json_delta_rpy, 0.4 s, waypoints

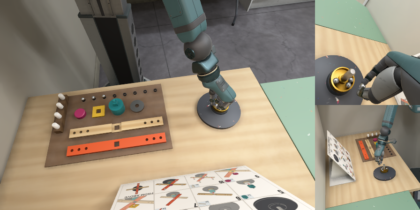R 449 551 84, 0 0 -100, 60 80 0, 3, tips 15 33 124, 16 57 126, 6 45 63. Base. Camera 774 392 605, -51 -9 -86, -9 99 -5

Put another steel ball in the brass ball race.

{"arm": {"position": {"x": -2.6, "y": 2.4, "z": -1.8}, "rotation": {"roll": 0.4, "pitch": 0.0, "yaw": 0.0}, "grip": 0.00, "thumb": {"thumb_x": 0.5, "thumb_y": 11.1, "thumb_z": -3.1}, "index": {"index_x": 1.5, "index_y": -10.0, "index_z": -3.5}, "middle": {"middle_x": 0.0, "middle_y": 0.1, "middle_z": 0.0}}, "base": {"forward": 0.2, "left": 0.0, "turn_left": 0.0}}
